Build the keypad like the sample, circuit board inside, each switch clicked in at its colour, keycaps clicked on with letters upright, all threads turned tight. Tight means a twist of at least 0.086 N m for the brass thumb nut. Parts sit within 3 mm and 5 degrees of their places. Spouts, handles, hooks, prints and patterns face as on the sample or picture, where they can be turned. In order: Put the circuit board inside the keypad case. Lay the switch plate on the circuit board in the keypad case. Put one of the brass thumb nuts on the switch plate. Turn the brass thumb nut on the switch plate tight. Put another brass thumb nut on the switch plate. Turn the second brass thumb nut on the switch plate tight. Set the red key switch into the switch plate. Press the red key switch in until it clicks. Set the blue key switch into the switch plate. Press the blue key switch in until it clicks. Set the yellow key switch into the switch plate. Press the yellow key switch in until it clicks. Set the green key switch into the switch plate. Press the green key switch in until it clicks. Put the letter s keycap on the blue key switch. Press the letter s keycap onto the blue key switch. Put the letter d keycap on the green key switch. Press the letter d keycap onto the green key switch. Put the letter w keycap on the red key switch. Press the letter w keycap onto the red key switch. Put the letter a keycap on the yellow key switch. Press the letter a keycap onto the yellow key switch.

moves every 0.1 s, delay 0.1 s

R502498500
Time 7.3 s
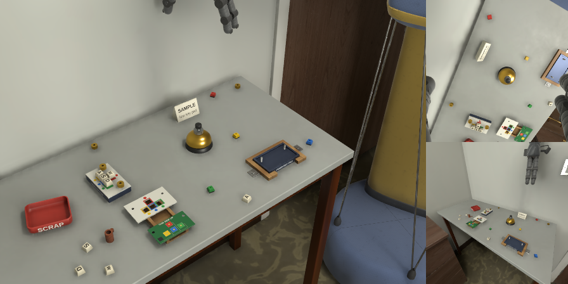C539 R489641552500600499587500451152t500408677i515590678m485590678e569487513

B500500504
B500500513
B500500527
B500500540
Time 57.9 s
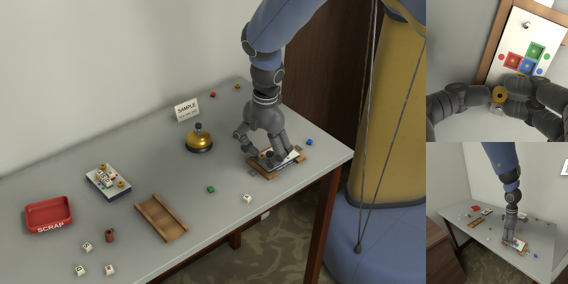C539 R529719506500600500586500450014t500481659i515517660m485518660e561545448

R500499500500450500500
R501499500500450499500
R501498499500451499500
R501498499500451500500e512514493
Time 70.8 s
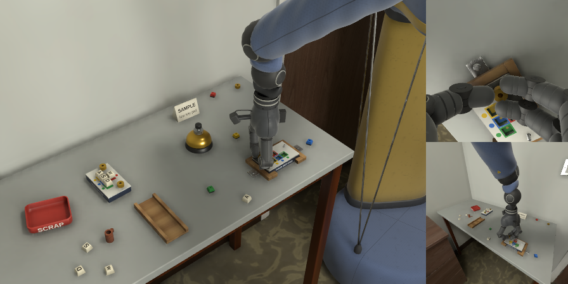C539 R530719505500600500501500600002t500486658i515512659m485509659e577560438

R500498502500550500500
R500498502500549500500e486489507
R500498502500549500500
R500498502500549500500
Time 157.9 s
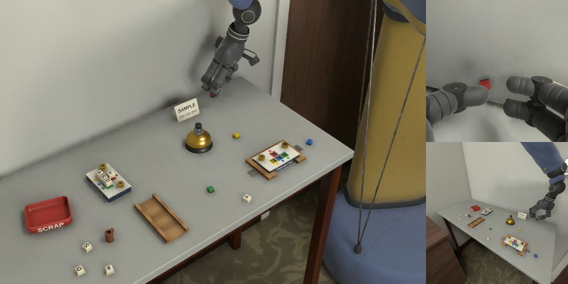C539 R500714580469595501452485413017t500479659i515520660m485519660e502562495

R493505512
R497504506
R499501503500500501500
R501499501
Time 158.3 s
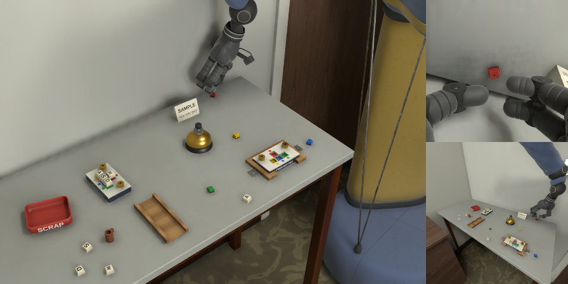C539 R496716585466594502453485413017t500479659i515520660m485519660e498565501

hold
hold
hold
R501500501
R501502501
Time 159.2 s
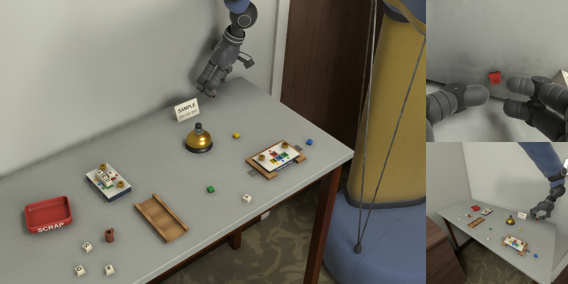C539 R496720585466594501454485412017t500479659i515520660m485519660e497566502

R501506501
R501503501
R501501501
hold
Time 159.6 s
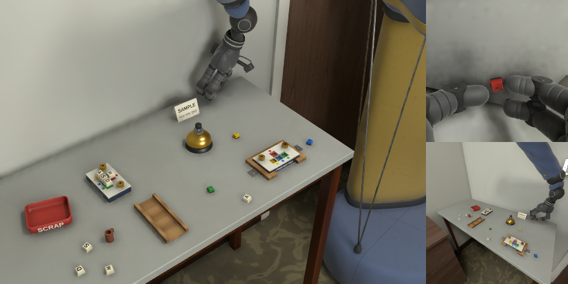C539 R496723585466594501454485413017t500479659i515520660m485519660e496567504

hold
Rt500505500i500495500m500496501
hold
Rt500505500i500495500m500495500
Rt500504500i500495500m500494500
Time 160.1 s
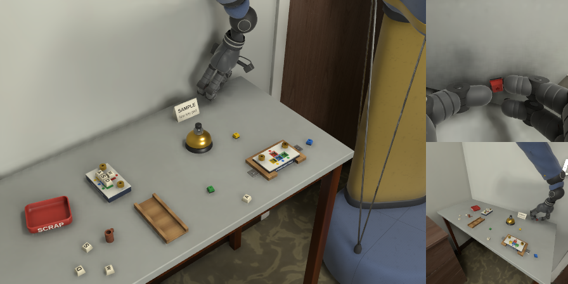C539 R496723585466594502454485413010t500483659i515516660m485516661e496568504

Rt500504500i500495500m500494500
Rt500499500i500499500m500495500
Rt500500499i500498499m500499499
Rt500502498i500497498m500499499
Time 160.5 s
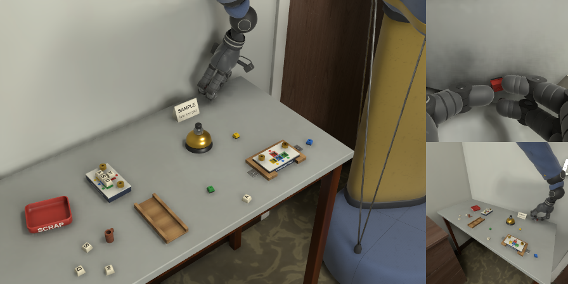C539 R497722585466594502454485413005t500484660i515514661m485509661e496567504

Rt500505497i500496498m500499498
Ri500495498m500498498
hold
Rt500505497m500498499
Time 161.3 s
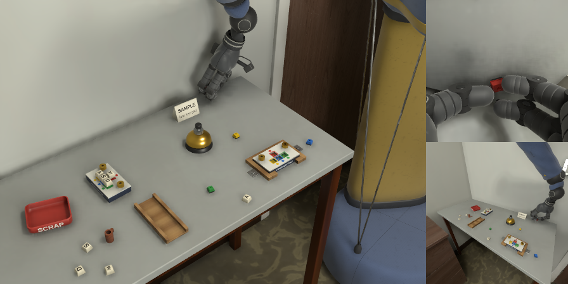C539 R496723585466594501454485413003t500485659i515514661m485507658e496567504

R502480499
R505479493500497500500
R509483486500494499500
R515490477500491499500
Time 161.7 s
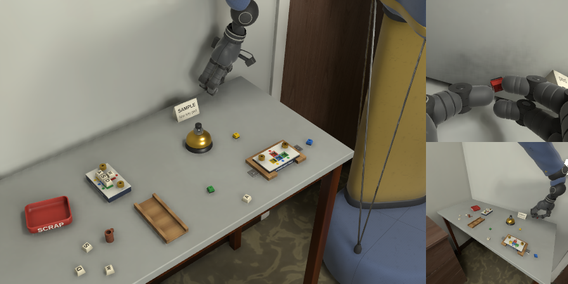C539 R498716582466594501457485411003t500485659i515514661m485507658e499566500

R519496467500487498500
R523499459500484498500
R526499455500483498500
R527499453500482499500
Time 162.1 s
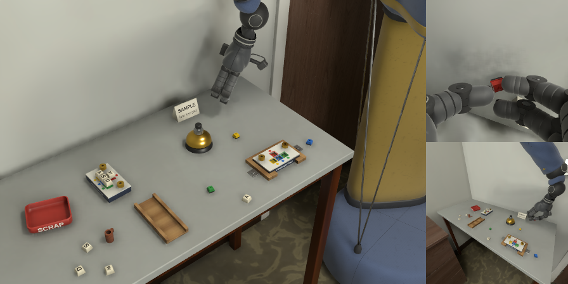C539 R506714567469595495475486404003t500485659i515514661m485507658e505561492

R527499452499482499500
R527499453499482499500
R527499453499482499500
R527499453499482499500
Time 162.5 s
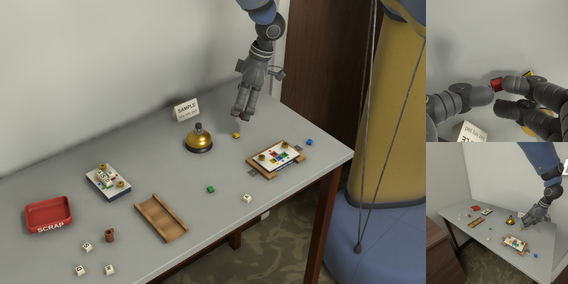C539 R518714545473595487501486401003t500485659i515514661m485507658e514556481

R527499453499482500500
R526499453499482501500
R526499454498483501500
R523499460498485500500
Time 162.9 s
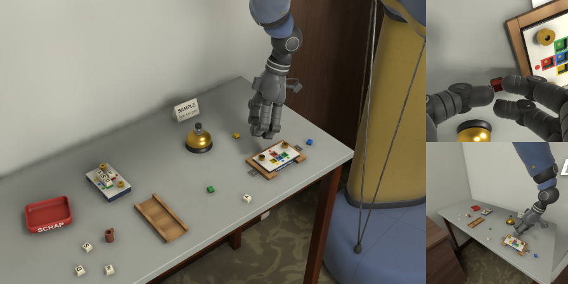C539 R529715524476595479528486405003t500485659i515514661m485507658e527552469

R518499469498487500500
R512499479499491501500
R508499488499495501500
R504499494
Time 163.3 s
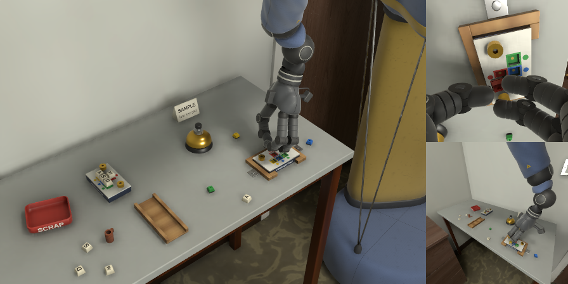C539 R536715512479594474543485411003t500485659i515514661m485507658e537549461

R502499499
hold
hold
R501500502500501499500
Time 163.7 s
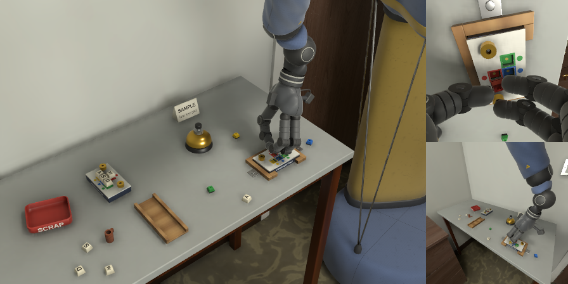C539 R536715511479594473544484411003t500485659i515514661m485507658e538549461

R501502502499503499500
R500505502499503499500
R500507502499503499500
R501505502
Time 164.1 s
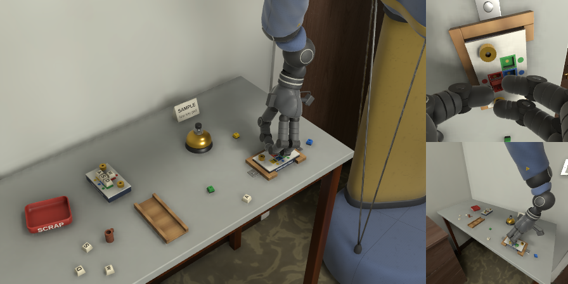C539 R536717511480594473540483410003t500485659i515514661m485507658e537550461

R501503501
hold
R501499501
hold
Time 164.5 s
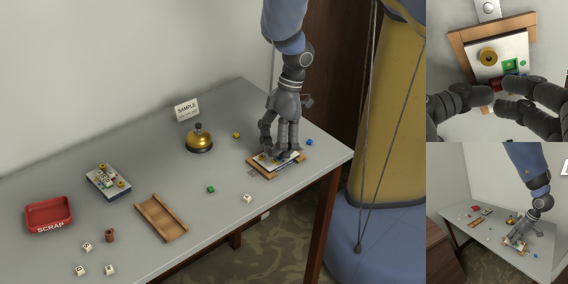C539 R536718511480594473539482410003t500485659i515514661m485507658e536552461

hold
Rt500502499i500496498
Rt500499500i500499500
Rt500498500i500502500m500502500
Rt500497500i500503500m500503500
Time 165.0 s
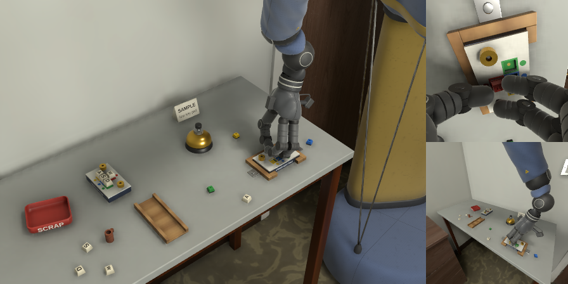C539 R536718511480594473539482410003t500485659i515514661m485507658e536552461

Rt500496500i500505500m500505500
Rt500496500m500509501
Rm500509502
Ri500501499
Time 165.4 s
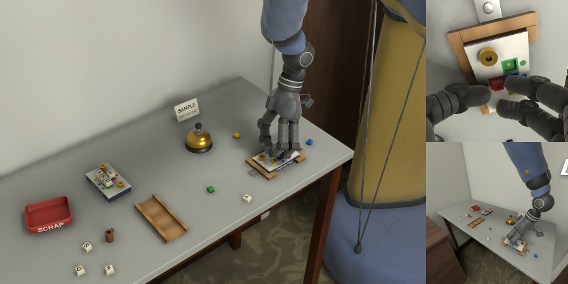C539 R536718511480594473539482410012t500481659i515518661m485512658e536552461

hold
hold
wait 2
R501496501
R501492501501500500500
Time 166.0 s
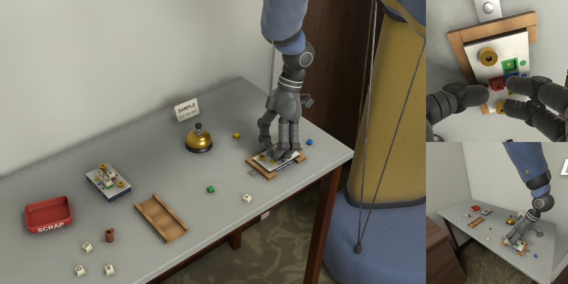C539 R536718511480594473539482410017t500479659i515519660m485518660e536552461

R503491499503500498500
R504494497506500495500
R505497495510500492500
R506499494514500490500
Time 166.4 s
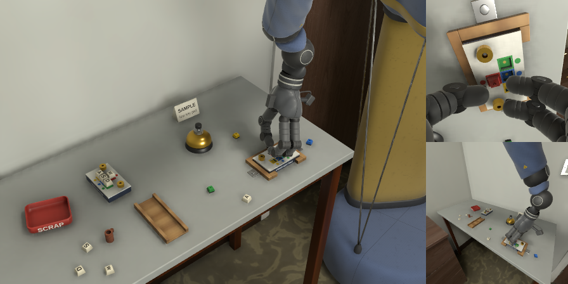C539 R537716510483596477539485409017t500479659i515519660m485518660e544548457

R505498494515500490500
R504498495513500491500
R503499497509500494500e518495494
R501501499504500497500
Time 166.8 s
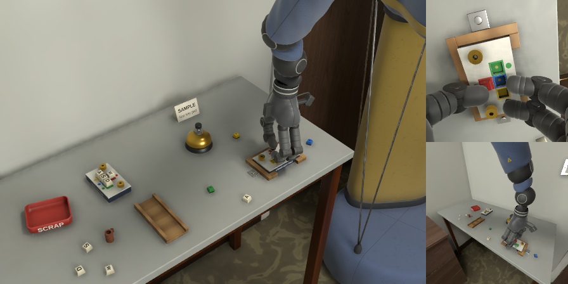C539 R540716508497600496538497407017t500479659i515519660m485518660e563542448

R501502501
R501503501
R502504500
R502506499500500500500
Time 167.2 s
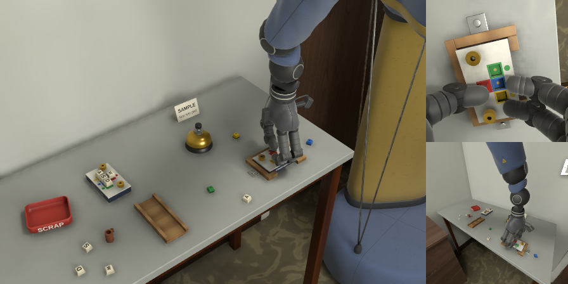C539 R540717508500600500538500407017t500480658i515519660m485518660e564542447

R501509499
R501511499t500500502
R502512498
R502512497t500499506
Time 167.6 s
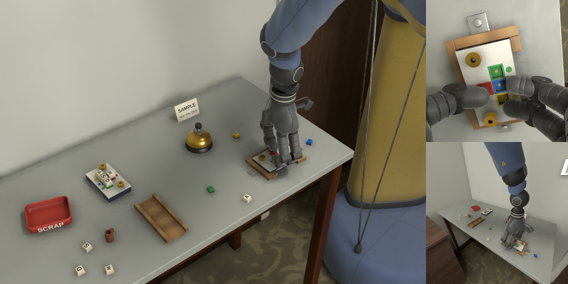C539 R540719508500600501538501407016t500481654i515519660m485518660e565544447

R503511496t500498508
R503511496t500497510
Rt500497511
Rt500496512
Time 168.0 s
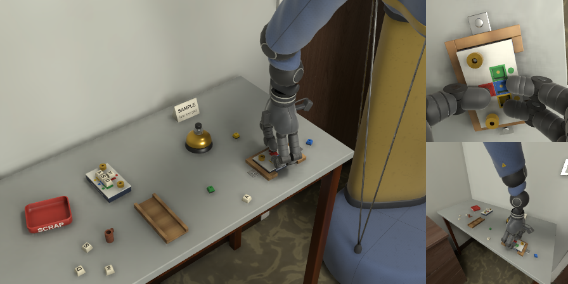C539 R540719508499600501537501407015t500482652i515519660m485518660e565545446

R503511495t500495513
Rt500494513
Rt500494514
R503510496t500493514
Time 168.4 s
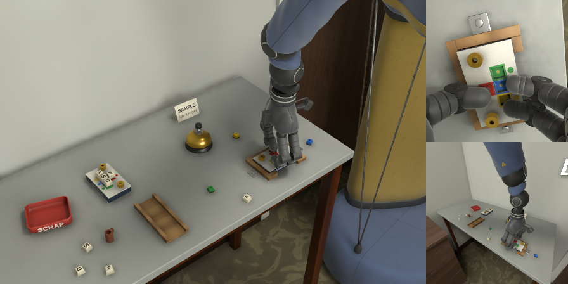C539 R540719508499600501537502407015t500481654i515519660m485518660e566545446

R503507496t500493514
R502505497t500492513
R502503498
R502500499t500493510
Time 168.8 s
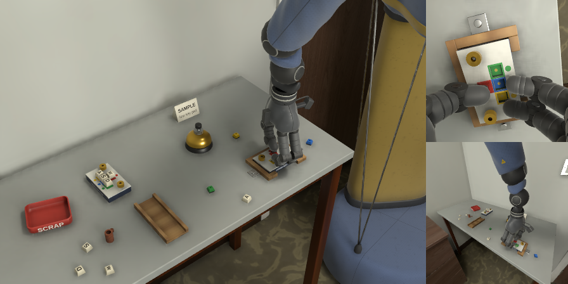C539 R540717508499600501538501407016t500480660i515519660m485518660e566543446

R501498500t500493508
R501499501
R501500502t500494503
Rt500495501
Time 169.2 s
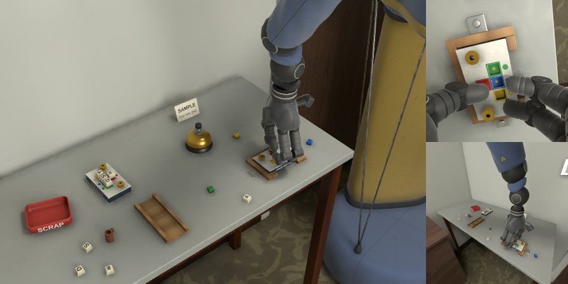C539 R540716507500600501538501407017t500479665i515519660m485518660e567541447

Rt500495500
Rt500496499
Rt500497498
R501495501t500498498e496497501
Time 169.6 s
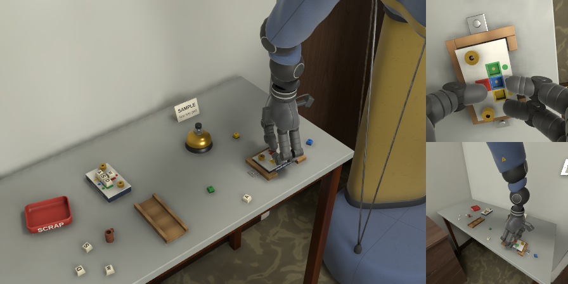C539 R540716507500600500538500407020t500477663i515519660m485518660e566541447

R501487501t500500498e496489501
R501479501t500503497e498482500
R501478501t500504497e499481499
R501481501e499484499
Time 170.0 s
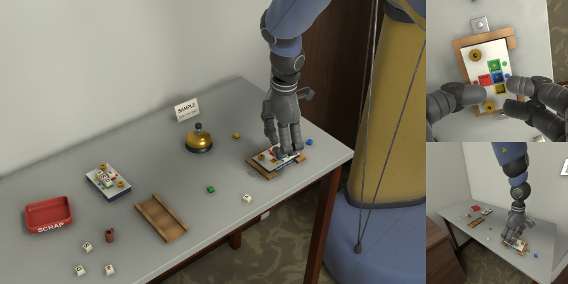C539 R540710507500600500538500407019t500477660i515519660m485518660e565536448

R501489501e498492500
hold
hold
hold
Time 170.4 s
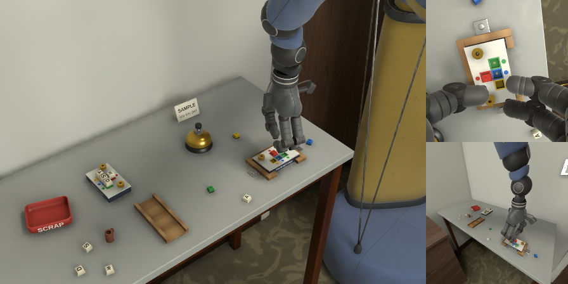C539 R540706507500600500538500407017t500479659i515519660m485518660e564531447

hold
hold
R504499504500498500500
R509499508500494500500
R517501514500489500500
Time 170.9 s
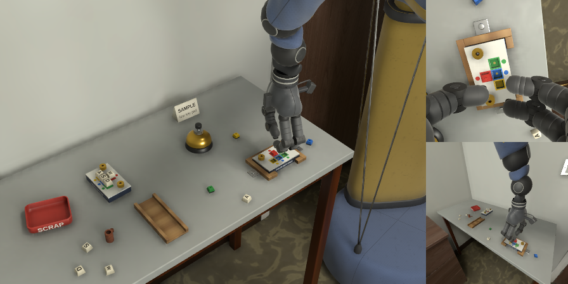C539 R541706508500600500539500408017t500479659i515519660m485518660e565531447

R524504520500485500500
R531510527500480500500
R536514530500477500500
R534516528500479500500e511551486
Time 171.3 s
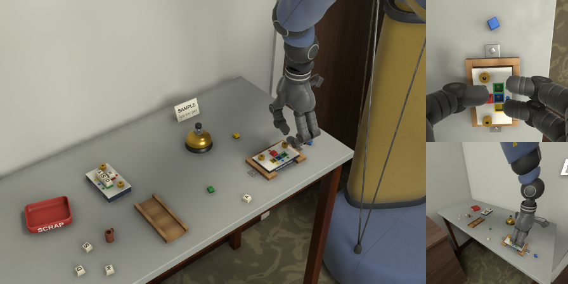C539 R550709516500600500558500419017t500479659i515519660m485518660e565539445

R528516523500482500500e526557481
R520512517500487500500e526548485
R513507510500493499500e516531492
R506503506500497499500
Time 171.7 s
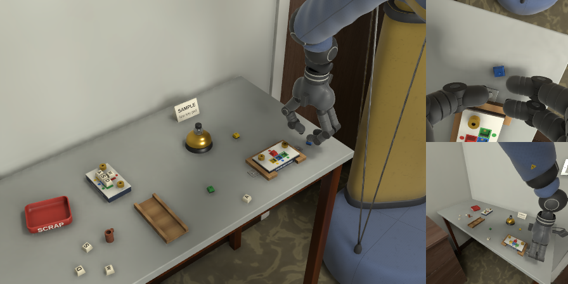C539 R562715525499600500578501437017t500479659i515519660m485518660e573560439

hold
hold
hold
hold
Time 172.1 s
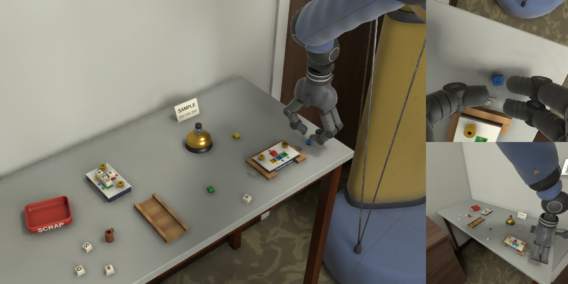C539 R563717527500600500579500439017t500479659i515519660m485518660e574564438

hold
R501500500e508505497
R501503500e514512495
R501506500e517517495
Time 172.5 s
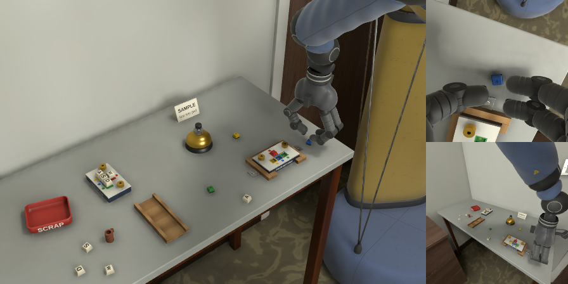C539 R563717526500600500579500439017t500479659i515519660m485518660e576564438

R501508500499500500500e516522494
R500509500e517524496
R501510501e515522496
R501507501e515518496
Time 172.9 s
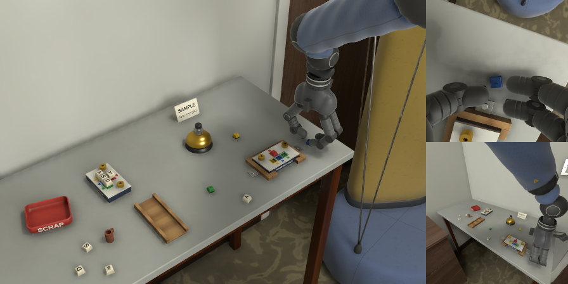C539 R563720526500600500579500439017t500479659i515519660m485518660e583573436

R500504501e514515497
hold
hold
hold
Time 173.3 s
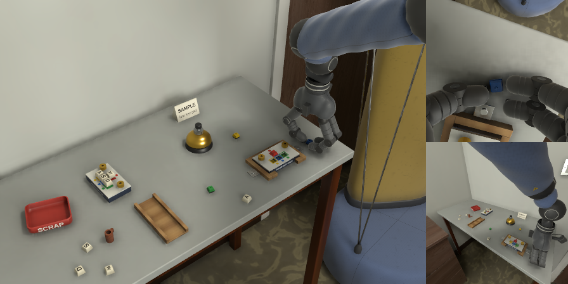C539 R563723526500600500579500439017t500479659i515519660m485518660e588579435

Rt500505500i500495500m500496501
hold
Ri500495500m500495500
Rt500504500i500495500m500494500
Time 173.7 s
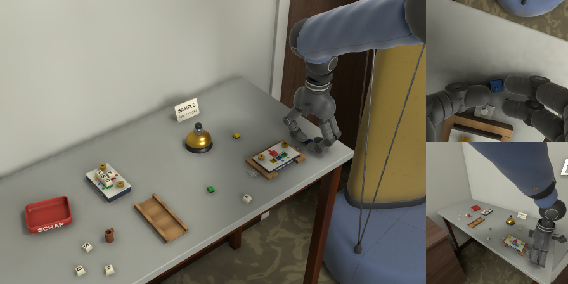C539 R563723526500600500579500439011t500483659i515516660m485516660e588579435

Rt500504500i500495500m500494500
Ri500495500m500495500
Rt500500499i500499499m500500499
Rt500502498i500497498m500500499
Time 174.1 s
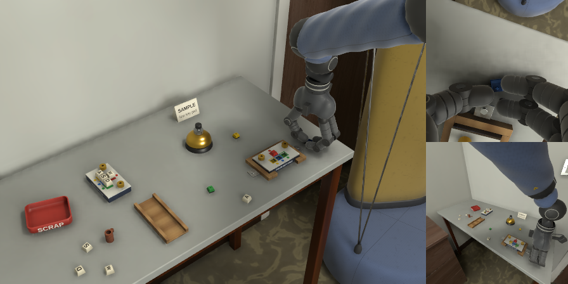C539 R563723526500600500579500439004t500485660i515514661m485510660e588579435

Rt500504496i500496497m500499498
Rm500497499
Rt500505497i500495498m500497499
Ri500494497
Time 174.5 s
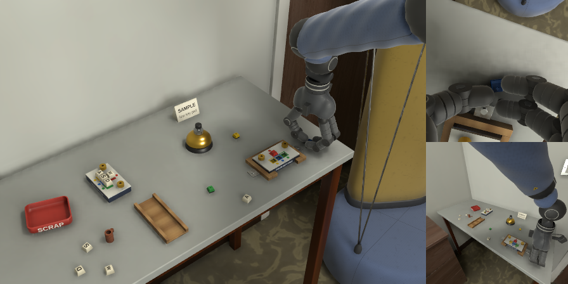C539 R563723526500600500579500439004t500485658i515514661m485509659e588579435

hold
hold
R501493501e508501498
R501486501e513500497
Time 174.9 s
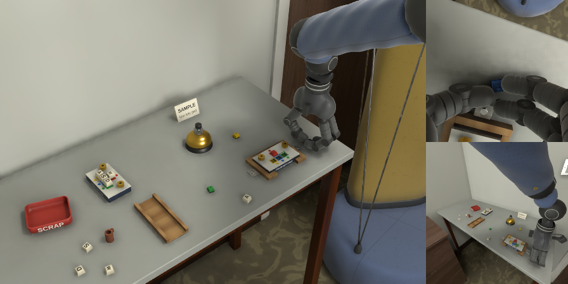C539 R563723526500600500579500439003t500485658i515514661m485507658e587579435

R500477499500497500500e515492496
R496471497500492500500e508480497
R492476493500486500500
R488486489499481500500
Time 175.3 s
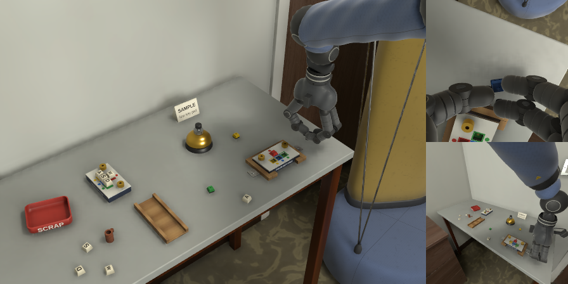C539 R562714525500600500583500444003t500485658i515514661m485507658e592575434

R484493485499474500500
R481497483500470500500
R480499481500468500500
R481499481500467500500
